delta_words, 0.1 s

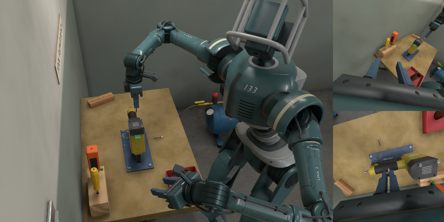R -139 904 1235, 0 100 0, 20 0 -98, 7. L -25 814 702, -67 49 57, 64 -1 77, 44. Base. Camera 1147, -1 61 79, 100 1 0

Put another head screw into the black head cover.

R left 4 up 33 near 40 tipaway 0 close 7 L right 0 B500500500
